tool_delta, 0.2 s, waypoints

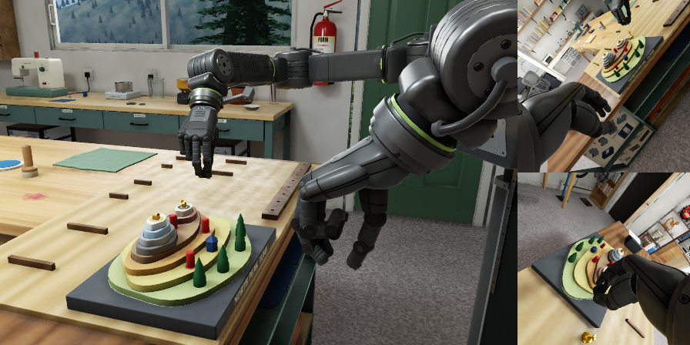R -94 230 753, 1 100 0, -16 1 -99, 13, tips 12 27 104, 20 52 105, 5 51 105, -8 35 51, -18 33 47. L 75 183 346, 0 100 0, 86 0 -51, 15, tips 13 -25 105, 20 -54 105, 6 -53 106, -8 -34 56, -18 -33 50. Base. Camera 366, 0 30 96, 100 -1 0

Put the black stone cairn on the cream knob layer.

R488558503499499500487t500506498i500498499m500497499r500500500l500500500 L500500500501500501501t500500500i500501500m500500500r500500500l500500500 B500500500
